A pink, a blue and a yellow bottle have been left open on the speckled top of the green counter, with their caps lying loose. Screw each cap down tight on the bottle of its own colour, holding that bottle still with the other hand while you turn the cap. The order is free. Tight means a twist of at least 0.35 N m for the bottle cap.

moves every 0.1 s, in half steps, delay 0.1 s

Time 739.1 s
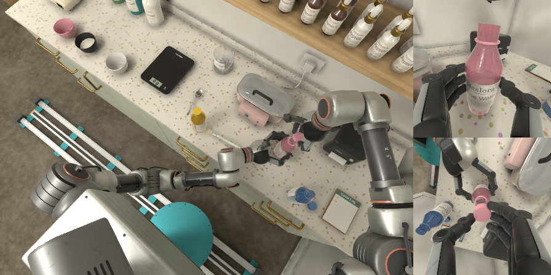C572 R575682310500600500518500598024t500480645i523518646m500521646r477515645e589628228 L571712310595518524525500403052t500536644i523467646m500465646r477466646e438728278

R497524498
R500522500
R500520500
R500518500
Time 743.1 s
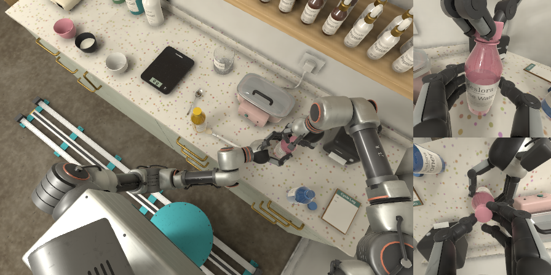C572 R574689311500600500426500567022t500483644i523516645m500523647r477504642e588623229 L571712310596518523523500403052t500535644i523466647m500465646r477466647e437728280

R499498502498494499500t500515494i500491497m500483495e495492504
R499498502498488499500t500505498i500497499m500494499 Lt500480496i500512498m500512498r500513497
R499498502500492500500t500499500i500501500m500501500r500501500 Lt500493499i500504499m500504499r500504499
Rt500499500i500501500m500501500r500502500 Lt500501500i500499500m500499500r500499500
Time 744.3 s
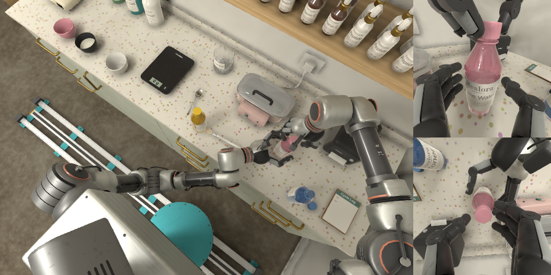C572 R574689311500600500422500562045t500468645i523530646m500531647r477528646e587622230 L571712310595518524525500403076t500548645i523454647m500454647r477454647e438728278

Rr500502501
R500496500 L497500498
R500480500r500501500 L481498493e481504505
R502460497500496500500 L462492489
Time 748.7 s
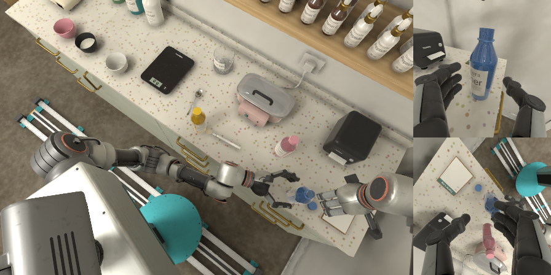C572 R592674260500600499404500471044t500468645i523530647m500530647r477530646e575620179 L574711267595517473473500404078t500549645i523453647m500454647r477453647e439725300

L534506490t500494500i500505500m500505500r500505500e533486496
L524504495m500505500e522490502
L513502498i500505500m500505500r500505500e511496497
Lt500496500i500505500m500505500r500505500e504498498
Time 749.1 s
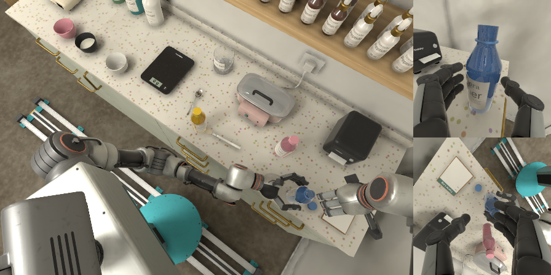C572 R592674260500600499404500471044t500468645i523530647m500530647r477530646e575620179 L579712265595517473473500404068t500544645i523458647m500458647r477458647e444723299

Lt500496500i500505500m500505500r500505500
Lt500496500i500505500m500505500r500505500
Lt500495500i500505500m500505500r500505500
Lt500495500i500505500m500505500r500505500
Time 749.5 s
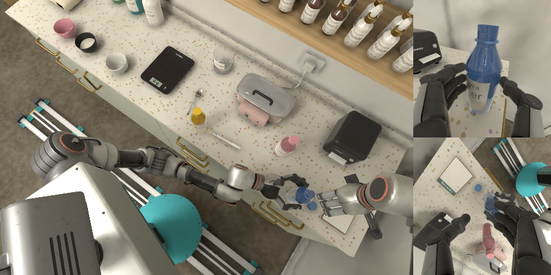C572 R592674260500600499404500471044t500468645i523530647m500530647r477530646e575620179 L579712265595517473473500404057t500539645i523464647m500465647r477464647e444723299

Lt500495500i500505500m500505500r500505500
Lt500500499i500505500m500500499r500501500
Lt500499500i500501500m500501500
R503502499 L500498500t500488498i500505499m500505499r500505499
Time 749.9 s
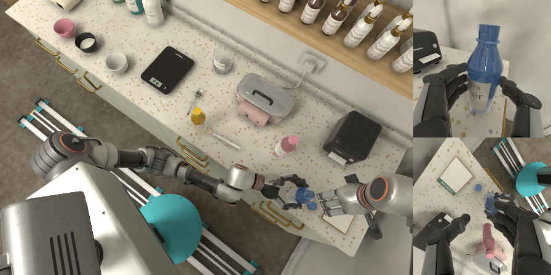C572 R592674260500600499404500471044t500468645i523530647m500530647r477530646e575620179 L579712265595517473473500404056t500540645i523467647m500466646r477465647e444723299

R512514495500496500500 L500494500t500477495i500509498m500511498r500511498
R521528489500494500500 L496490502t500470492i500514497m500515497r500515497
R525550485500490500500 L473494514t500472492
R524568486500486500500 L452498525t500472492i500516497m500516497r500516497
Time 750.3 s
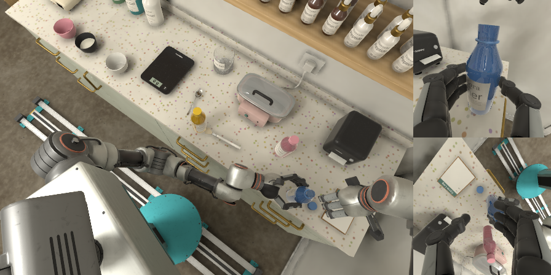C572 R596680257500600499406500467044t500468645i523530647m500530647r477530646e576623177 L577710267595518474473500404052t500537645i523467647m500467646r477466647e442724301

R513576494500484500500 L465504519
R502578501501484498500 L489510507
R497580501503486499500
R497580501502486501500 L503504499
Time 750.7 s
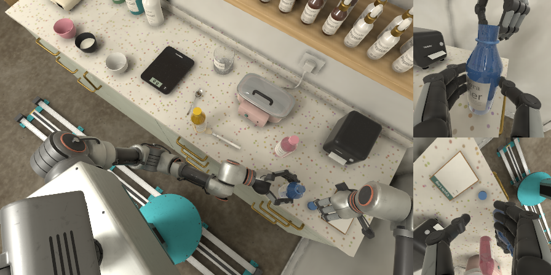C572 R597698257500600500410500456044t500468645i523530647m500530647r477530646e577632177 L572712269595517473473500404052t500537645i523467647m500467646r477466647e438725303

R496572502500486500500
R496558502500490500500
R496544502500492500500 L499500502
R499530502501494498500
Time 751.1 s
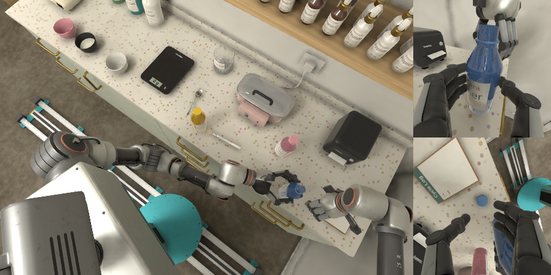C572 R597711257500600500415499448044t500468645i523530647m500530647r477530646e577638178 L572712269595517473473500404052t500537645i523467647m500467646r477466647e438725303

R500516500
hold
hold
R500500500
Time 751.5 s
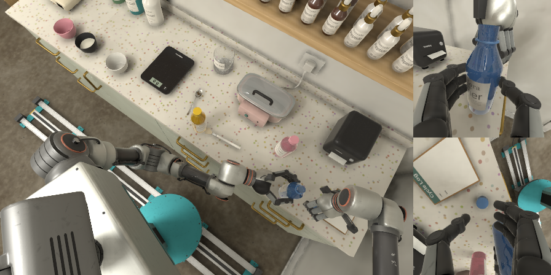C572 R597713257500600500415500447044t500468645i523530647m500530647r477530646e577639178 L572712269595517473473500404052t500537645i523467647m500467646r477466647e438725303

hold
hold
R498518499e500500504
R498538499
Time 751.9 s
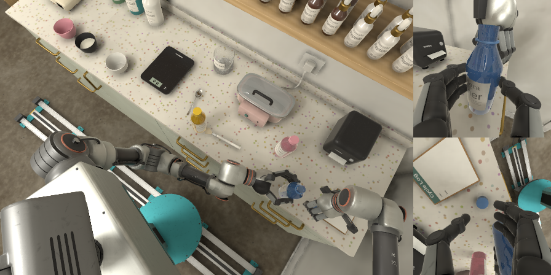C572 R597715257500600500415500447044t500468645i523530647m500530647r477530646e577639179 L572712269595517473473500404052t500537645i523467647m500467646r477466647e438725303

R500548500
R501552498499500502500t500502500i500497500m500497500r500498500
R499542497t500508500i500491500m500491500r500492500
R500528500t500511500i500489500m500489500r500489500
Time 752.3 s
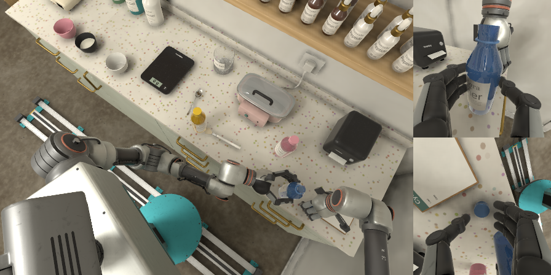C572 R597726257499600499415499447039t500470645i523527647m500527647r477528646e577643180 L572712269595517473473500404052t500537645i523467647m500467646r477466647e438725303

R500514500t500503500i500498500m500498500r500499500
Rt500512497i500494498m500494498r500494499
Rt500499500i500497499m500497499r500496500
Rt500507498i500495499m500495499r500495499
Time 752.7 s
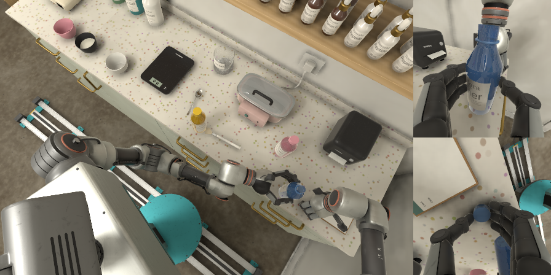C572 R597727257500600499415499447026t500478644i523519646m500522646r477520646e577644181 L572712269595517473473500404052t500537645i523467647m500467646r477466647e438725303

Rt500514495i500492498m500490497r500493498
Rt500522491i500489497m500487496r500491497
Rt500519493i500491497
R500496500t500515495m500485496r500496499
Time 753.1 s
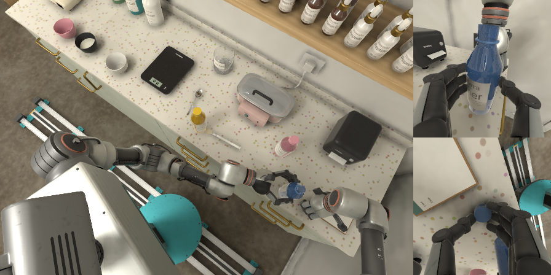C572 R597727257500600499415499447023t500482643i523517646m500522647r477512644e577644181 L572712269595517473473500404052t500537645i523467647m500467646r477466647e438725303

R500480500t500507498i500494498m500487497r500502501
R500464500502494501500t500506499m500488497r500504502
R500456500502464501500t500505499i500495499m500489497r500504502
R500452500500434500500t500505498i500496499m500491497r500503501
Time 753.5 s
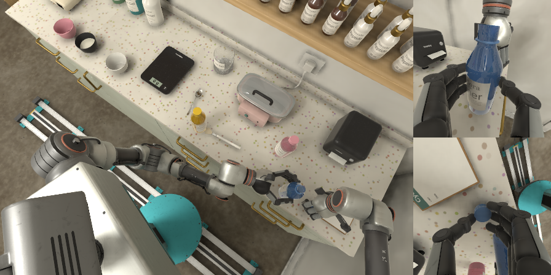C572 R597719257499600500427500432024t500480644i523516646m500521647r477514645e577642179 L572712269595517473473500404052t500537645i523467647m500467646r477466647e438725303

R500448500500414500500t500505498i500498499r500502500
R502444501500404500500m500492498r500502500
R500444500500400500500t500506498e499472497
R500442500500400500500t500507498i500497500
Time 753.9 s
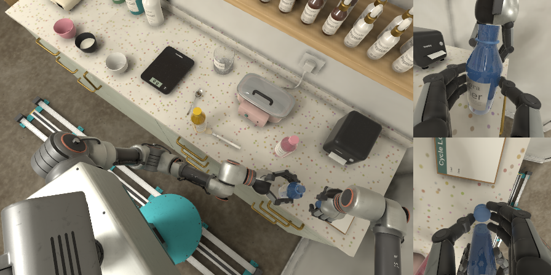C572 R597707257500600500492500400024t500479644i523516646m500521647r477516645e577636177 L572712269595517473473500404052t500537645i523467647m500467646r477466647e438725303

R500442500500400500500t500508498r500499500
R500442500500400500500t500509497i500496499m500491497
R500442500500400500500m500490497
R499442502500400500500t500508498r500499500
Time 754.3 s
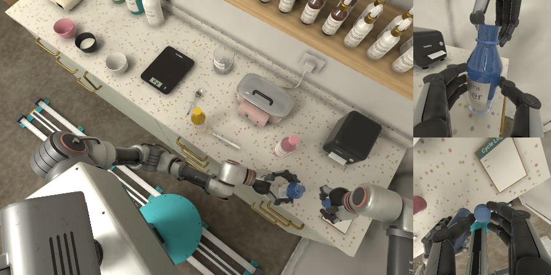C572 R597695257500600500556500417024t500480644i523516646m500521647r477515645e577632176 L572712269595517473473500404052t500537645i523467647m500467646r477466647e438725303

R496444502500400500500t500507498m500491497e498476503
R492442505500400500500i500497499e497472505
R486446508499400502500t500506498m500491498r500501500
R477450512500400500500m500492498
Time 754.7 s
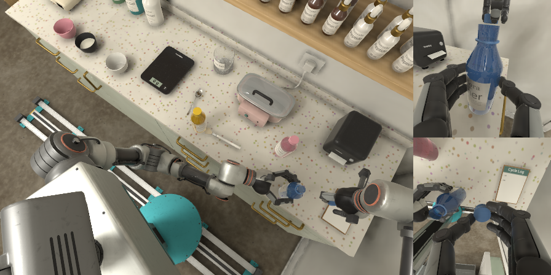C572 R595682258500600500598500481024t500479644i523516646m500521647r477515645e576627177 L572712269595517473473500404052t500537645i523467647m500467646r477466647e438725303

R466462517500400500500
R456474523500400500500t500505498
R452488525499400502500
R451498527499402502500e499496521
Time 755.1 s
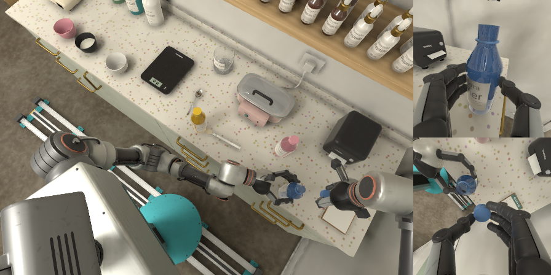C572 R586676263500600500583500555024t500479644i523516646m500521647r477516645e576625181 L572712269595517473473500404052t500537645i523467647m500467646r477466647e438725303

R455504525500414500500t500507498e499496521
R464506518502428501500t500508498m500491497r500499500e500502519
R475510511501444503500
R484512507500460500500
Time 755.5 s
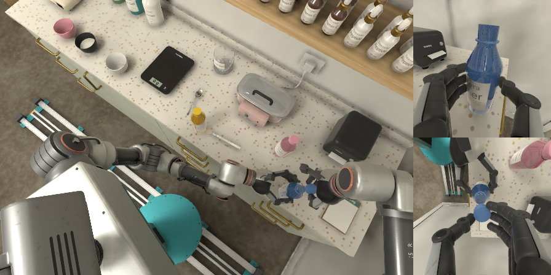C572 R577678267500600500537500593024t500479644i523516646m500521647r477515645e576625184 L572712269595517473473500404052t500537645i523467647m500467646r477466647e438725303

R494508503500480500500
Rt500506499i500498500m500492498r500501501
R500500500t500504499i500499500m500493498
Rr500502500
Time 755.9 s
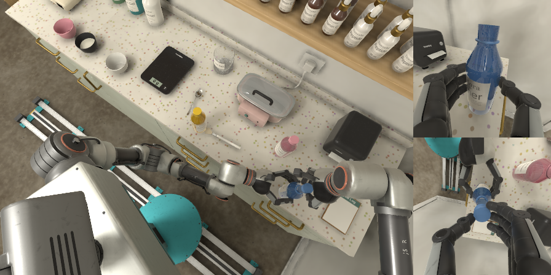C572 R577678268500600500532500595025t500479645i523516646m500521647r477516646e576626185 L572712269595517473473500404052t500537645i523467647m500467646r477466647e438725303

Rt500504499m500494499
Rt500503499r500501500
Rm500494498
Ri500499500
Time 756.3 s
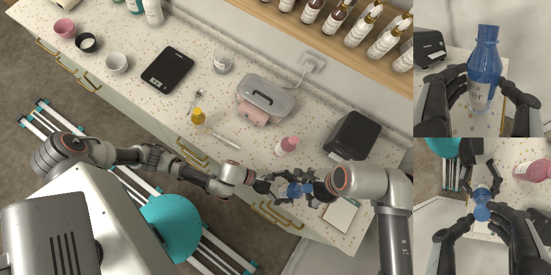C572 R577678268500600500532500595025t500478645i523516646m500521647r477517646e576626185 L572712269595517473473500404052t500537645i523467647m500467646r477466647e438725303

R500502500
R497516501t500504499
R496528502
R499528502
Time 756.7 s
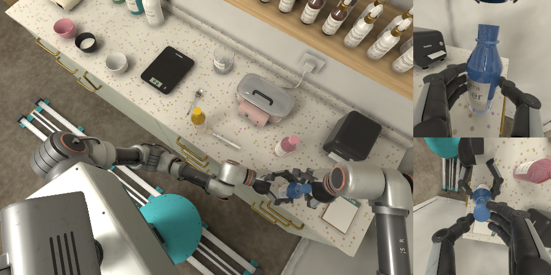C572 R576682268499600500532500595025t500478645i523516647m500520647r477517646e577628185 L572712269595517473473500404052t500537645i523467647m500467646r477466647e438725303

R499522502
R498520499
R498520499
R500518500501500498500
